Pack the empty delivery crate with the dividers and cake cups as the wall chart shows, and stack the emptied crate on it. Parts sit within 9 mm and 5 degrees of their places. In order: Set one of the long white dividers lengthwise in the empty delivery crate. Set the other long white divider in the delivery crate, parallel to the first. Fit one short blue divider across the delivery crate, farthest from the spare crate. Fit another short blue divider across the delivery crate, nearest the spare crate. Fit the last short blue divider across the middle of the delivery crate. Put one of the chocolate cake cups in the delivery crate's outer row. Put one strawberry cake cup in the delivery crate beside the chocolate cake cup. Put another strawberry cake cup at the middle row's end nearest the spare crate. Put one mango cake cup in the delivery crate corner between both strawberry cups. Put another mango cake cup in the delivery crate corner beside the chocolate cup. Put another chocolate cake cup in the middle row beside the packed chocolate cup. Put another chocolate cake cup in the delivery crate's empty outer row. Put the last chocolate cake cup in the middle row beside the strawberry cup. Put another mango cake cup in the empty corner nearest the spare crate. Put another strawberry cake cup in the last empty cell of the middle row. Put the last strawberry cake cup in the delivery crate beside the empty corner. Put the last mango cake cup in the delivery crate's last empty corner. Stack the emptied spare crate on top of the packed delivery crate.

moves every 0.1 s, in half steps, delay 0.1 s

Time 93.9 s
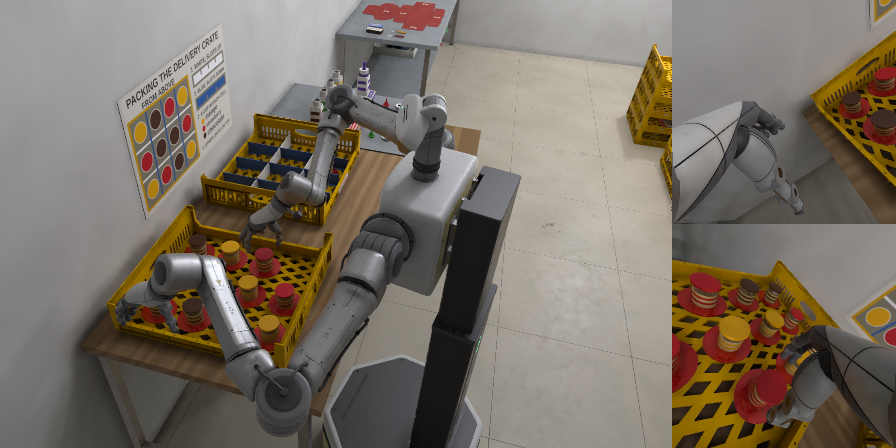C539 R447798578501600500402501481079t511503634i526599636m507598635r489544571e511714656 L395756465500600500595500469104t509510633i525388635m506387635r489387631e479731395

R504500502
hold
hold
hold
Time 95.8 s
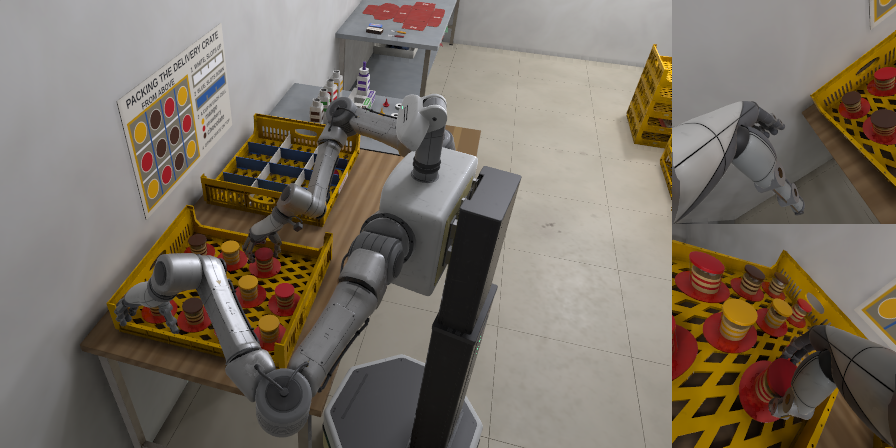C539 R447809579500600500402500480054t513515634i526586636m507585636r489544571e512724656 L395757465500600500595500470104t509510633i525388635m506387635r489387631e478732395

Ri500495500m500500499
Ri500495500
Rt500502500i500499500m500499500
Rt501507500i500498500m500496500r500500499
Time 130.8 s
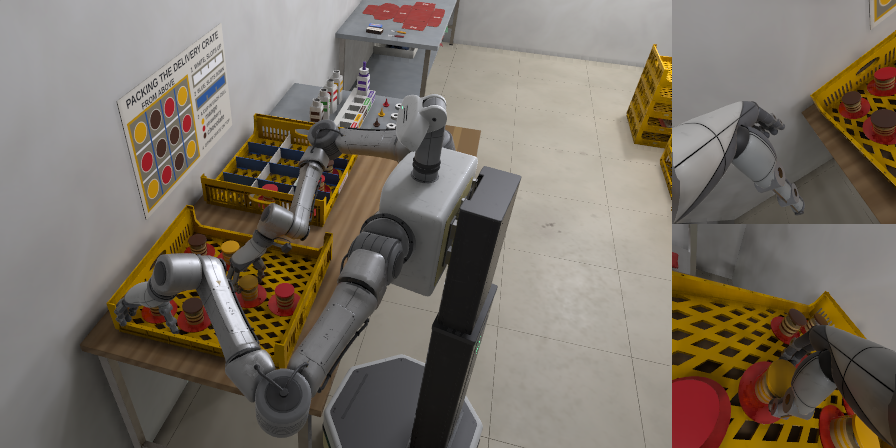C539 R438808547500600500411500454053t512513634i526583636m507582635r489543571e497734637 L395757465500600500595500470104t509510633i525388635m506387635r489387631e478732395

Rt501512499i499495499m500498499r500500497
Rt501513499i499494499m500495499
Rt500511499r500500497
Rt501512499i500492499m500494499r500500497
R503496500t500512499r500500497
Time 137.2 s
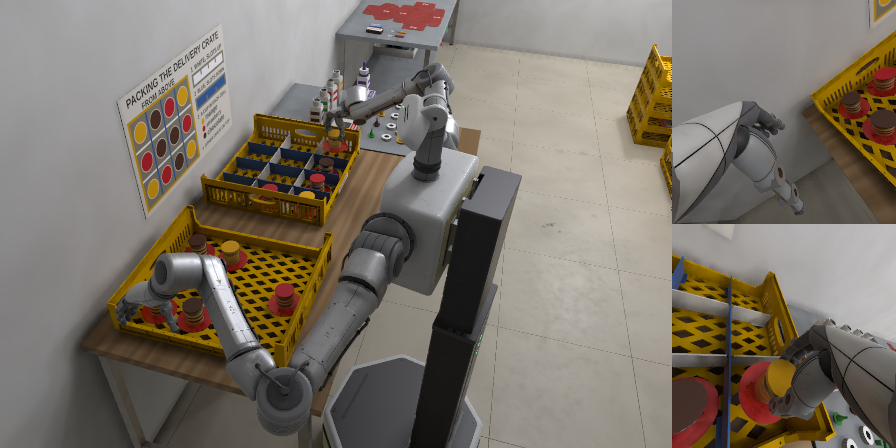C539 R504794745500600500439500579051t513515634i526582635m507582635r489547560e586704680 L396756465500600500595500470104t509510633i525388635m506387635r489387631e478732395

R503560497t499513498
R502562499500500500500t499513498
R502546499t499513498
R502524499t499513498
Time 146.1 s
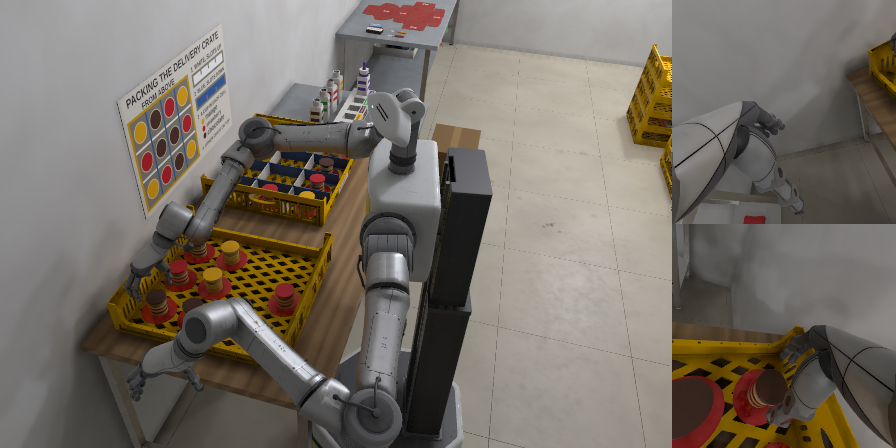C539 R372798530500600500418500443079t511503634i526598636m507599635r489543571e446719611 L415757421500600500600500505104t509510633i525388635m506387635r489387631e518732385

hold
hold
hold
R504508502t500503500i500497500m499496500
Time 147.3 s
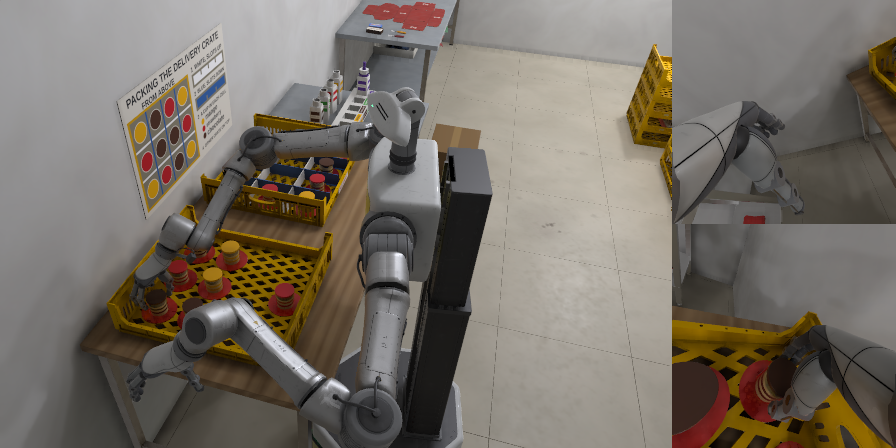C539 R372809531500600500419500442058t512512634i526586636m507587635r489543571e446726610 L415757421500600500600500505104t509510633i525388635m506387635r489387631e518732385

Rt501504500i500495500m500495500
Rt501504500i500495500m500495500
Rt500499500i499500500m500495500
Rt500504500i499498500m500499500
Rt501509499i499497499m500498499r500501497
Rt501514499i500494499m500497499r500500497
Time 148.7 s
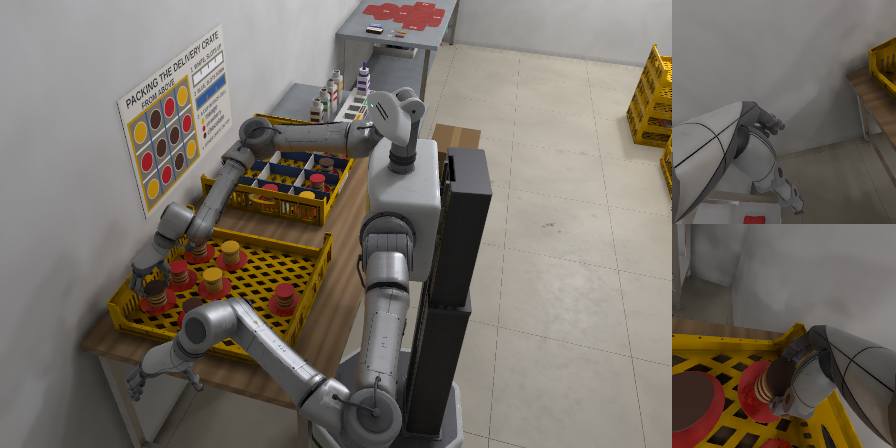C539 R373794533500600500418500443050t513516634i525583635m507582635r489545563e446714617 L415757421500600500600500505104t509510633i525388635m506387635r489387631e518732385

R534424574499508498500t500512499
R541444589500512497500t500512499r500501498
R546460598500516497500t500512499r500501499
R549474601502518499500t500512499e540476585
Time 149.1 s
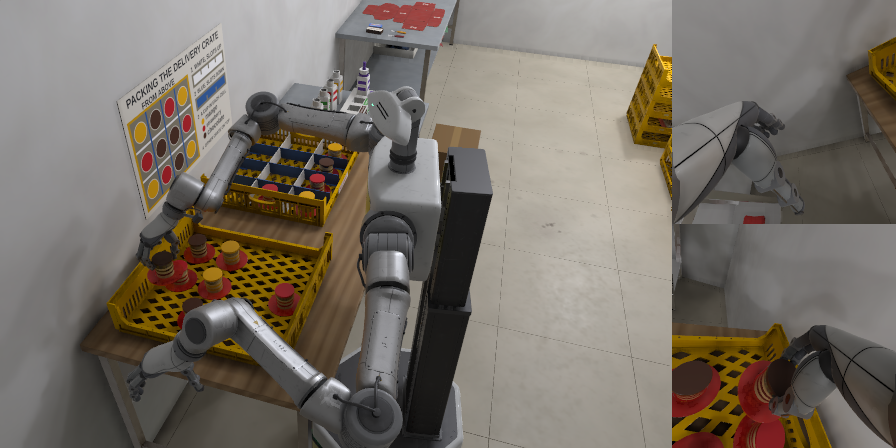C539 R380780549499600500414499449050t513516634i525583635m507582635r489546560e453705636 L415757421500600500600500505104t509510633i525388635m506387635r489387631e518732385

R549488604502520499500t500512498e546486585
R549494604500522497500t500512498e549488580
R550498605500524497500t500512498e554496580
R550496605502524499500t500512499e556494573
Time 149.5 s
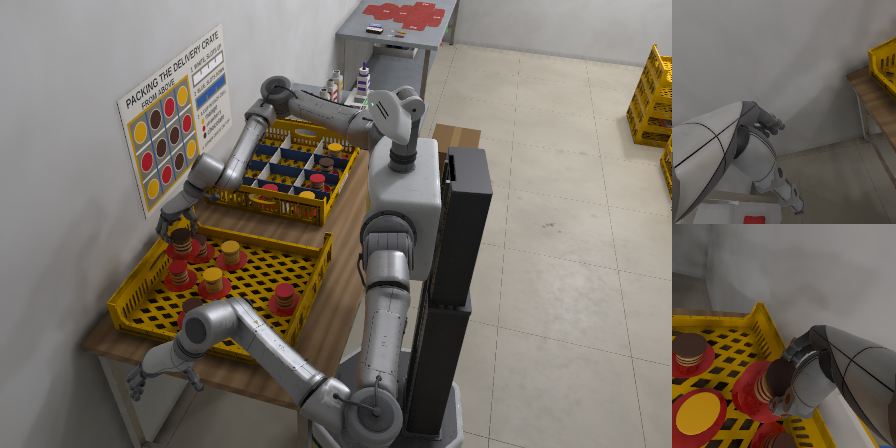C539 R389777567499600500408499461050t513516634i525583635m507582635r489546560e461702650 L415757421500600500600500505104t509510633i525388635m506387635r489387631e518732385

R549496607502524499500t500512499e562492573
R549496607500524497500t500512499e565492568
R550498605499524498500t500512499e568492562
R550498605500524500500t500512498e572488557
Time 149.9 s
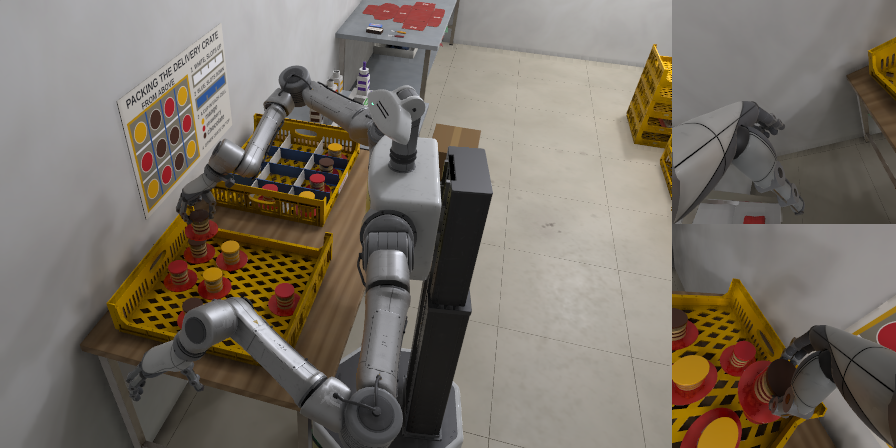C539 R400776592500600500402500480050t513516634i525583635m507582635r489546560e478701669 L415757421500600500600500505104t509510633i525388635m506387635r489387631e518732385

R550496605502524499500t500512498
R550496605502524499500t500512498
R547496605502524499500t500512499
R547496605500524497500t500512499
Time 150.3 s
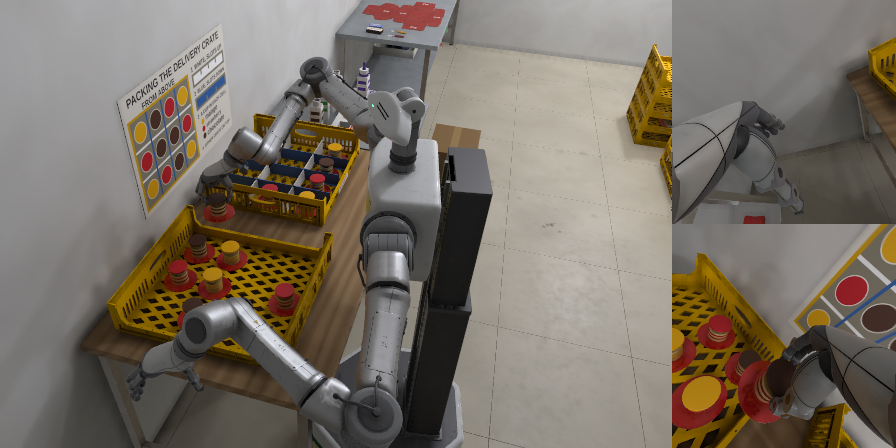C539 R409776612499600500400499495050t513516634i525583635m507582635r489546560e491699678 L415757421500600500600500505104t509510633i525388635m506387635r489387631e518732385

R549496604500522497500t500512499
R550494602500522500500t500512499e582480529
R547494602500524500500t500512499e575478522
R547494602502524499500t500512498
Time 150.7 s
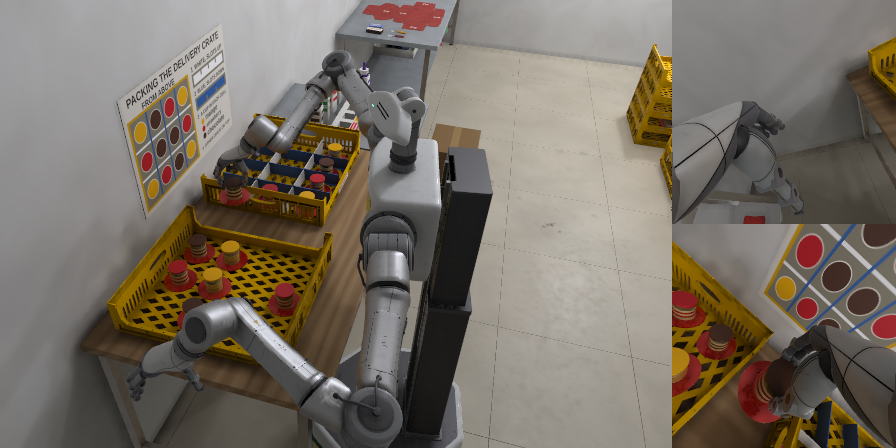C539 R420775637500600500401500515050t513516634i525583635m507582635r489546560e514695688 L415756421500600500600500505104t509510633i525388635m506387635r489387631e518732385

R549496604502524499500t500512498
R547496602500524500500t500512498
R547496602500524500500t500512499
R547494602502524499500t500512499
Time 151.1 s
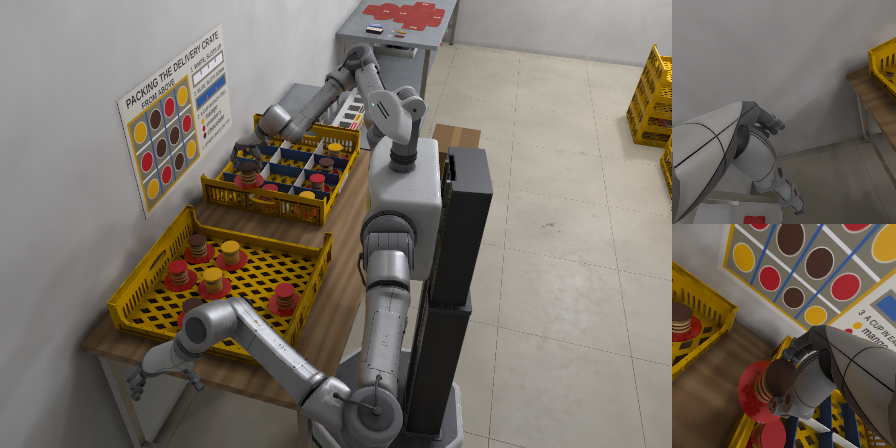C539 R430774659500600499405500532050t513516634i525583635m507582635r489546560e531691690 L415757422500600500600500505104t509510633i525388635m506387635r489387631e518732385

R549494601502524499500t500512499
R547494602500524500500t500512499
R547494602500524500500t500512498
R549494601503522500500t500512498
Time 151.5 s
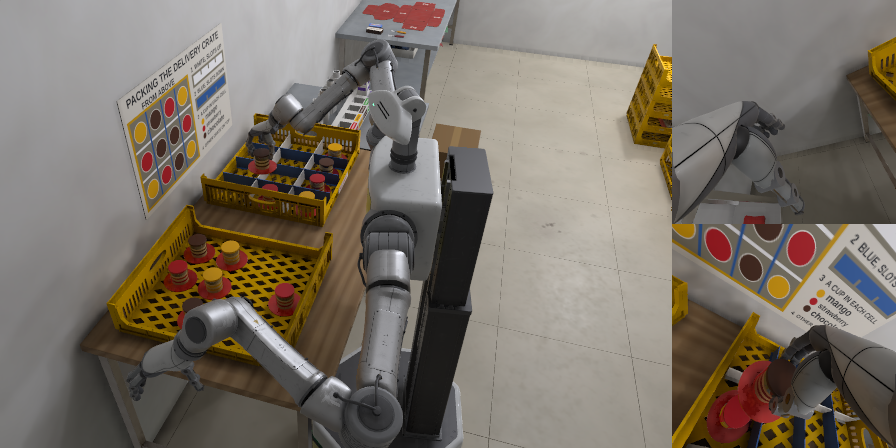C539 R439773678500600499412500547050t513516634i525583635m507582635r489546560e541689690 L415756422500600500600500505104t509510633i525388635m506387635r489387631e518732385

R549494601503522500500t500512498
R547494602500522500500t500512499
R547500602500520500500t500512499
R548506599500518500500t500512499
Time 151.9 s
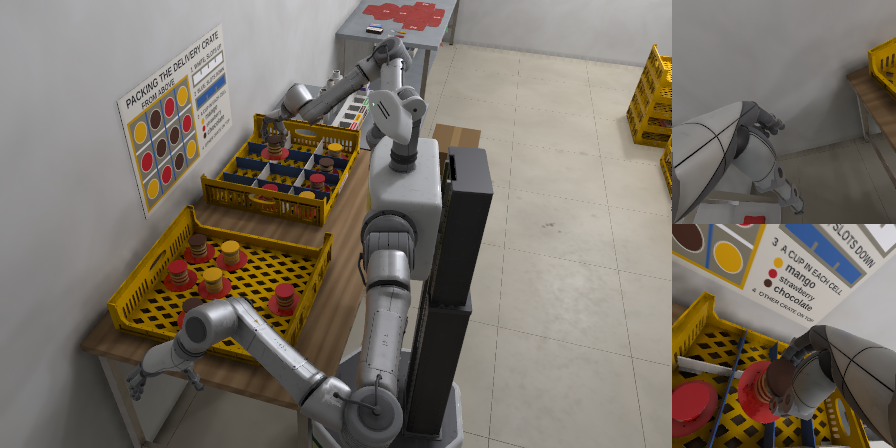C539 R450772703500600499422500562050t513516634i525583635m507582635r489546560e553685688 L415756422500600500600500505104t509510633i525388635m506387635r489387631e518732385

R546522595502514499500t500512499
R543540588503510500500t500512498
R531562566501506502500t500512498m500494498
R521572542500506500500t500512498
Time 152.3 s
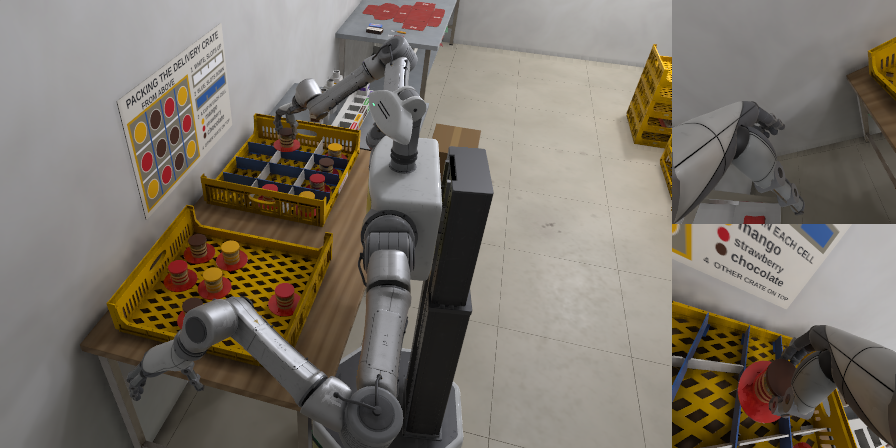C539 R459779723500600500428500569050t513516634i525583635m507582635r489546560e553686689 L415756422500600500600500505104t509510633i525388635m506387635r489387631e517732385

R510562520t499512499
R505542506t499513499i500493500m500495499
R504518499t499513499
R504504499t499513499
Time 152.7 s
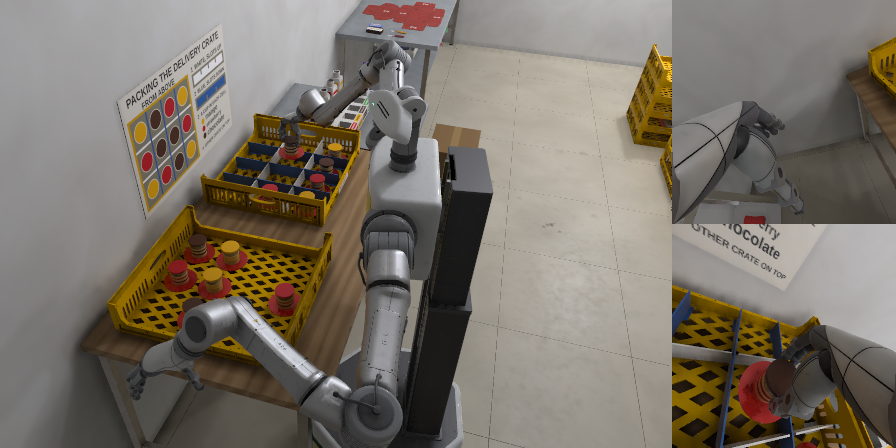C539 R461791727501600499429501570050t513516634i526582636m507582635r489546560e549689690 L415756422500600500600500505104t509510633i525388635m506387635r489387631e518732385

Rt499513499
Rt499512499
Rt499512499
Rt499513498
R500496497t500513498
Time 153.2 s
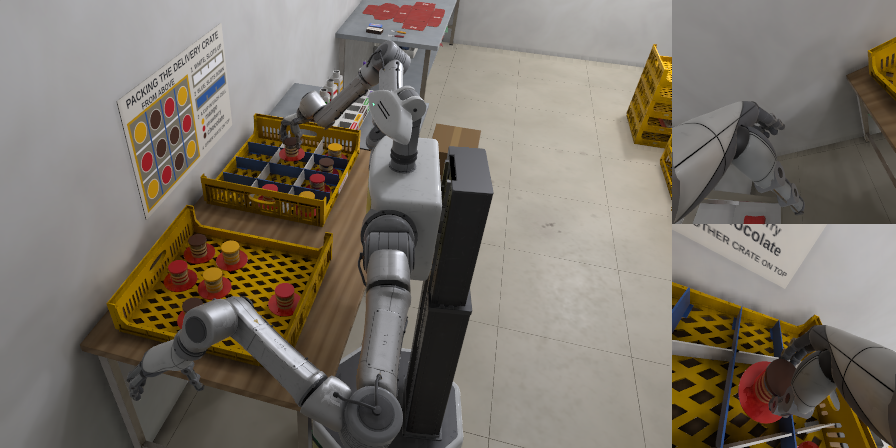C539 R461792727500600500429501570050t513516634i526582636m507582635r489546560e549690690 L415756422500600500600500505104t509510633i525388635m506387635r489387631e517732385

R499496496t500513498
Rt500512499
Rt500512499i499493499
Rt500512499
Rt500513499
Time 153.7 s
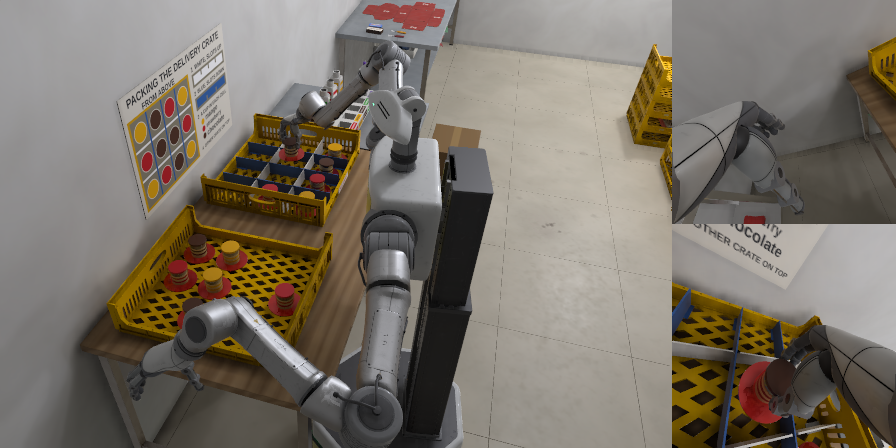C539 R460792727500600500429501570050t513516634i526582636m507582635r489546560e549690690 L415756422500600500600500505104t509510633i525388635m506387635r489387631e517732385

R503506500501500502500t500513498
R504522499t500513498
R504544499t500513498
R502564499t500512499
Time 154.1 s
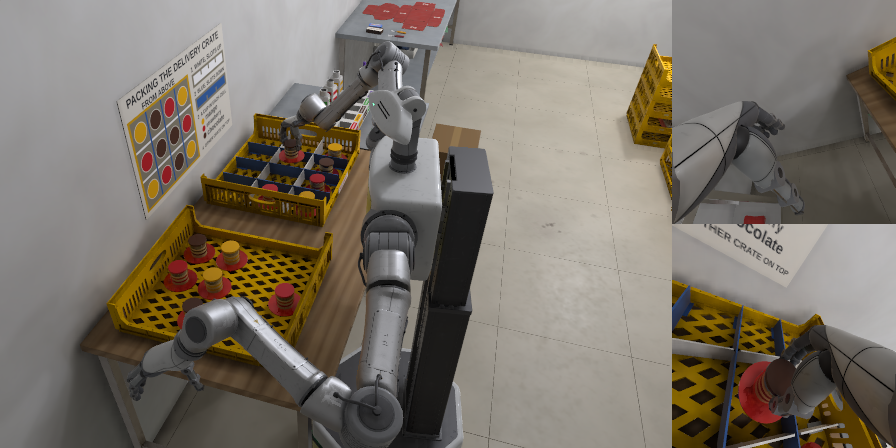C539 R461797727500600500429500570050t513516634i526582636m507582635r489546560e547692691 L415756422500600500600500505104t509510633i525388635m506387635r489387631e517732385

R501564502t500512499
R503550500t500512499
R503528497t500513498
R503510497t500513498
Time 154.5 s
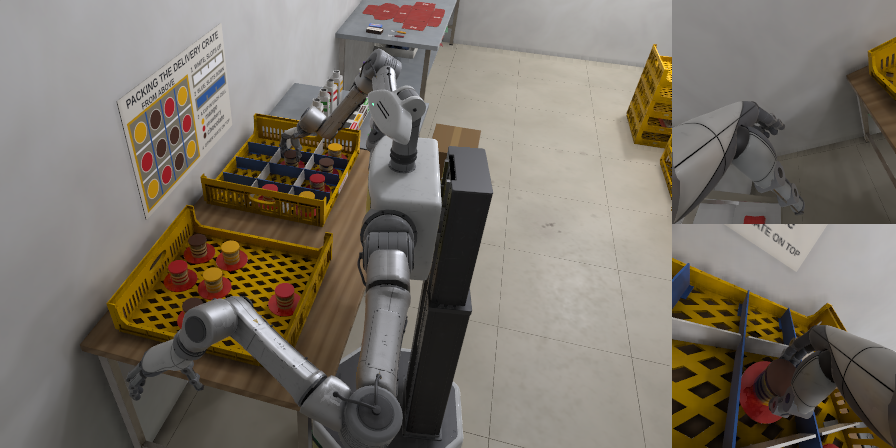C539 R461807727500600500429500570050t513516634i526582636m507582635r489546560e543697692 L415756422500600500600500505104t509510633i525388635m506387635r489387631e517732385

Rt500513498
Rt500512499
Rt500512499
Rt500506499i499497499m500497499
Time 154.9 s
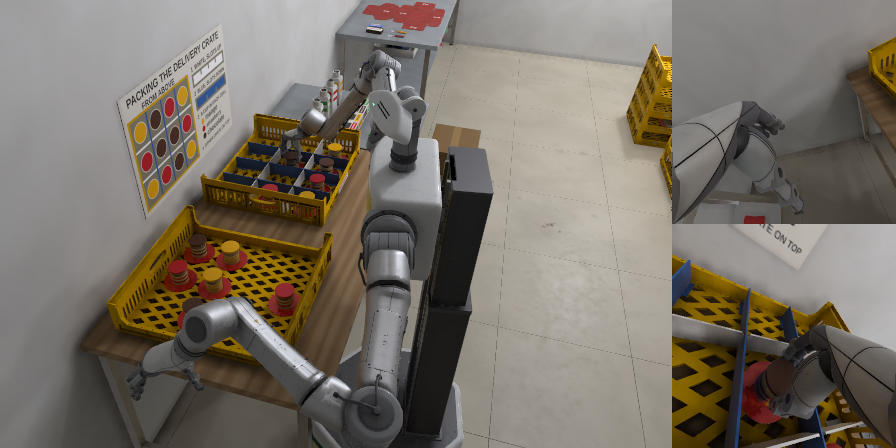C539 R461808727500600500429500570050t513516634i526582636m507582635r489546560e542698692 L415756422500600500600500505104t509510633i525388635m506387635r489387631e518732385

R502498499t500501500i500501500m500500501
R502500499t500499500m500501500
Ri500501500m500501500
Rt500499500i500501500m500501499
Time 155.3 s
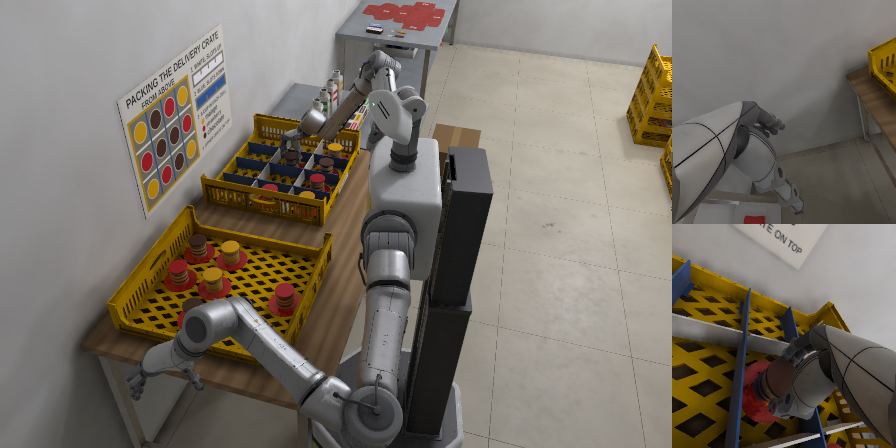C539 R461808727500600500429500570054t513514634i526584636m507584635r489546560e542698692 L415756422500600500600500505104t509510633i525388635m506387635r489387631e518732385

Rm500501500
R503488500t499495500i500505500m500505500
R503472500t499493500i500509500m500508500r500498505
R500450494t499491500i500511500m500511500
R497428487500498500500t499492500i500510500m500511500r500499506
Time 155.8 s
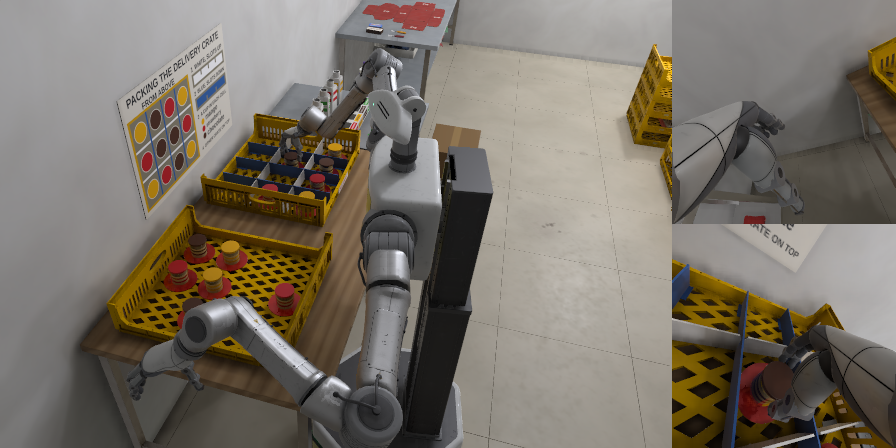C539 R461803727500600500429500570069t511507634i526593636m507592635r489545564e544695692 L415756422500600500600500505104t509510633i525388635m506387635r489387631e518732385

R488418471500496500500t499495500m500507500r500499506
R472424444500492500500t500498500r500499506
R460444421500486500500
R452470409500480500500
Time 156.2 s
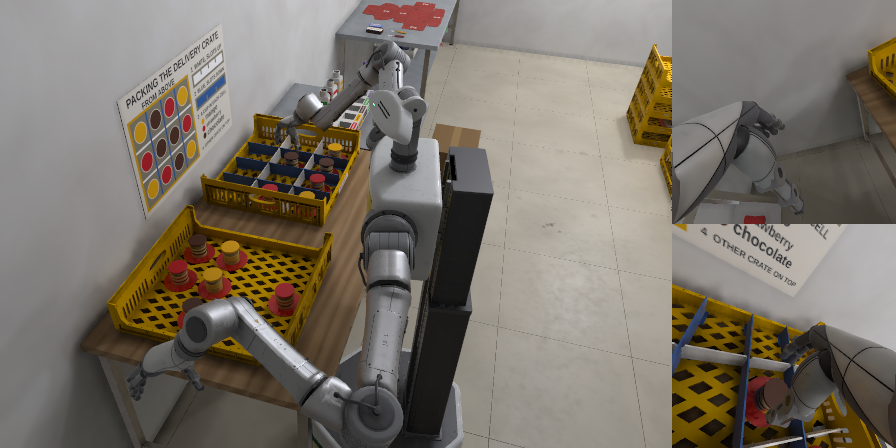C539 R455788716499600500425499566080t511503634i526599636m507598635r489543571e549689690 L415756422500600500600500505104t509510633i525388635m506387635r489387631e517732385

R449486403500474500500
R448494402500470500500
R450496400500466500500
R450496400500466500500
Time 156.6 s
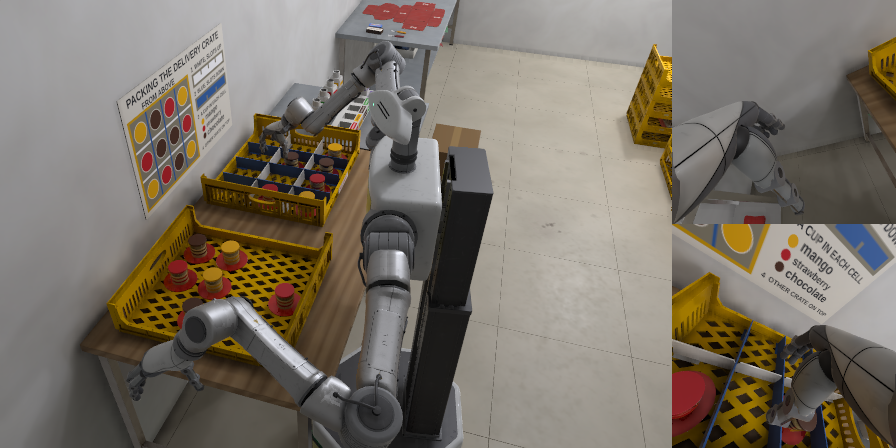C539 R445786698500600501414499551080t511503634i526599636m507598635r489543571e545691690 L415756422500600500600500505104t509510633i525388635m506387635r489387631e517732385

R448496399499466498500e452514503
R448496399497466500500e448512501
R448494402498466501500
R451496402500466500500
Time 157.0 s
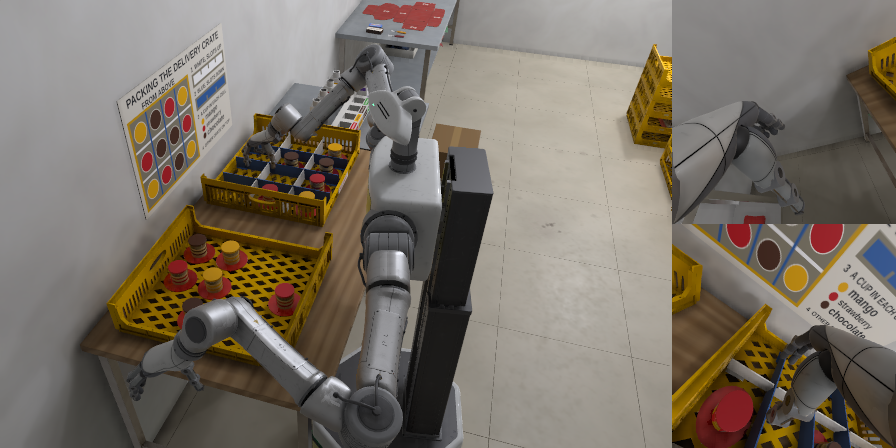C539 R434786676500600500404500528080t511503634i526599636m507598635r489543571e536694691 L415757422500600500600500505104t509510633i525388635m506387635r489387631e517732385

R449496403500466500500
R450496400498464501500
R450494400498466501500
R450494400498466501500e423510482
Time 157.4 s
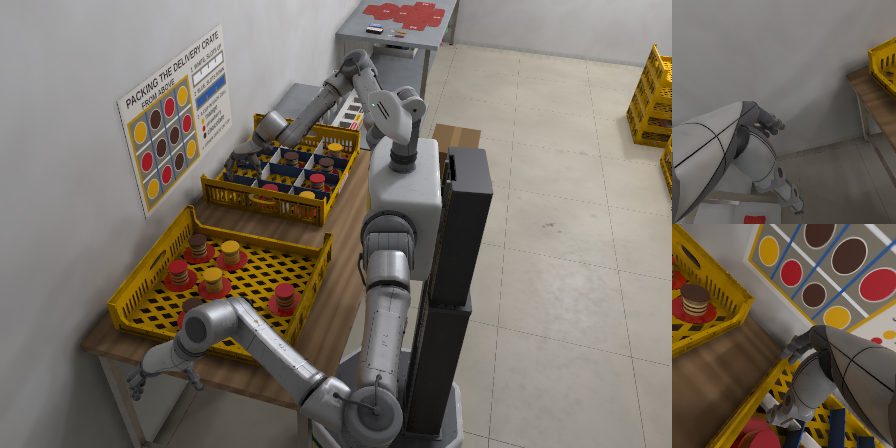C539 R421785652500600501400500499080t511503634i526599636m507598635r489543571e519699690 L415756422500600500600500505104t509510633i525388635m506387635r489387631e518732385

R448494402500466500500
R449496403500466500500
R451496402498466501500
R450494400498466501500
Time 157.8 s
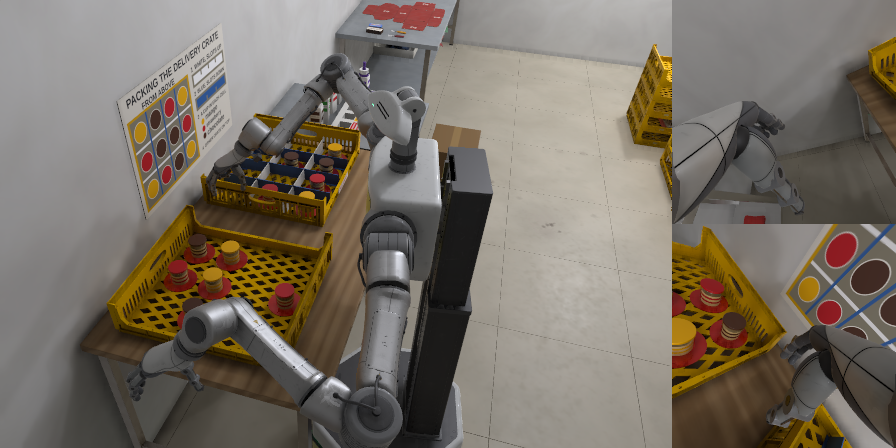C539 R410784631500600501404500474080t511503634i526599636m507598635r489543571e502700684 L415757421500600500600500505104t509510633i525388635m506387635r489387631e518732385

R448494402500466500500e412496455
R449496403500468500500e410494446
R449502403498470501500e416498444
R451512405498476501500e416512438
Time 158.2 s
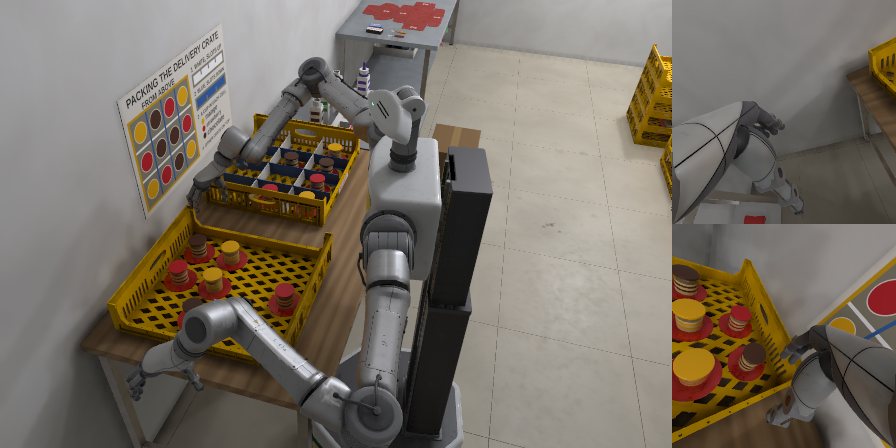C539 R398784609500600500413501451080t511503634i526599636m507599635r489543571e484699673 L415757421500600500600500505104t509510633i525388635m506387635r489387631e518732385

R459530417498482501500e428524443
R469552437500488503500
R481560463501494502500
R492548485498498501500
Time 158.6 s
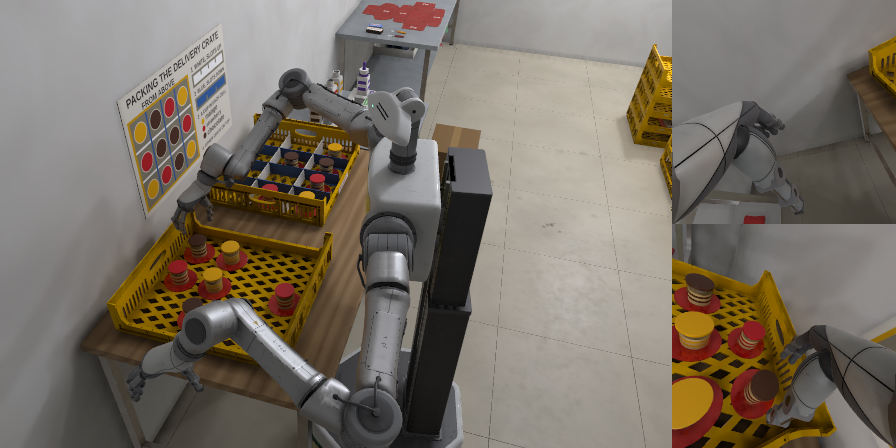C539 R390794595500600501418501442080t511503634i526599636m507599635r489543571e471706663 L415757421500600500600500505104t509510633i525388635m506387635r489387631e518732385

R502530499
R504512502
hold
hold
